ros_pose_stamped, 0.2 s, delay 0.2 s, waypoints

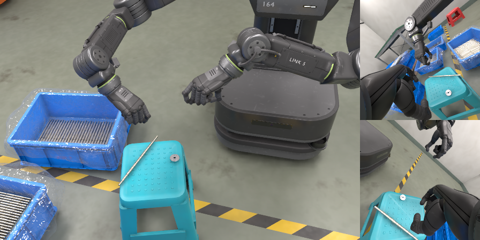R 499 -378 411, -1 0 -100, 23 97 0, 12, tips 14 22 91, 14 57 92, 5 36 63, -9 34 55, -18 33 50. L 467 -199 477, 9 -15 -98, -49 85 -17, 28, tips 13 -11 90, 13 -68 92, 5 -36 63, -8 -34 56, -18 -33 50. Camera 1132 -50 1061, -70 -22 -68, -25 97 -5
right_pose: {position: {x: 0.4990, y: -0.3781, z: 0.4114}, orientation: {x: -0.117, y: -0.993, z: 0.001, w: 0.003}}
right_gripper: {position: 0.0122}
right_thumb: {thumb_x: 0.0140, thumb_y: 0.0220, thumb_z: 0.0906}
right_index: {index_x: 0.0144, index_y: 0.0572, index_z: 0.0916}
right_middle: {middle_x: 0.0051, middle_y: 0.0364, middle_z: 0.0627}
right_ring: {ring_x: -0.0086, ring_y: 0.0340, ring_z: 0.0555}
right_little: {little_x: -0.0177, little_y: 0.0325, little_z: 0.0503}
left_pose: {position: {x: 0.4674, y: -0.1985, z: 0.4772}, orientation: {x: -0.259, y: 0.962, z: -0.084, w: 0.023}}
left_gripper: {position: 0.0283}
left_thumb: {thumb_x: 0.0131, thumb_y: -0.0111, thumb_z: 0.0904}
left_index: {index_x: 0.0129, index_y: -0.0676, index_z: 0.0916}
left_middle: {middle_x: 0.0051, middle_y: -0.0365, middle_z: 0.0628}
left_ring: {ring_x: -0.0084, ring_y: -0.0337, ring_z: 0.0559}
left_little: {little_x: -0.0176, little_y: -0.0325, little_z: 0.0497}

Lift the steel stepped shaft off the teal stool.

right_pose: {position: {x: 0.4991, y: -0.3783, z: 0.3663}, orientation: {x: -0.117, y: -0.993, z: 0.001, w: 0.003}}
right_gripper: {position: 0.0130}
right_thumb: {thumb_x: 0.0141, thumb_y: 0.0219, thumb_z: 0.0906}
right_index: {index_x: 0.0144, index_y: 0.0571, index_z: 0.0915}
right_middle: {middle_x: 0.0051, middle_y: 0.0365, middle_z: 0.0627}
right_ring: {ring_x: -0.0087, ring_y: 0.0331, ring_z: 0.0559}
right_little: {little_x: -0.0181, little_y: 0.0323, little_z: 0.0506}
left_pose: {position: {x: 0.4676, y: -0.1988, z: 0.4325}, orientation: {x: -0.265, y: 0.960, z: -0.082, w: 0.024}}
left_gripper: {position: 0.0286}
left_thumb: {thumb_x: 0.0131, thumb_y: -0.0101, thumb_z: 0.0909}
left_index: {index_x: 0.0126, index_y: -0.0672, index_z: 0.0914}
left_middle: {middle_x: 0.0051, middle_y: -0.0364, middle_z: 0.0627}
left_ring: {ring_x: -0.0085, ring_y: -0.0339, ring_z: 0.0556}
left_little: {little_x: -0.0180, little_y: -0.0324, little_z: 0.0503}
